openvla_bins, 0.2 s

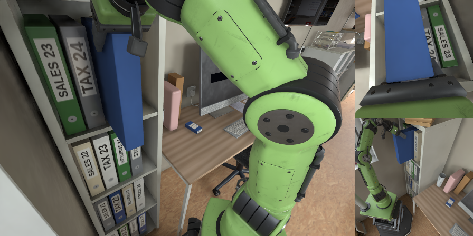R -142 -171 373, -50 17 85, -80 28 -53, 59. Camera 726, 8 -82 -57

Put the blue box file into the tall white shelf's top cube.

119 123 139 128 128 128 133
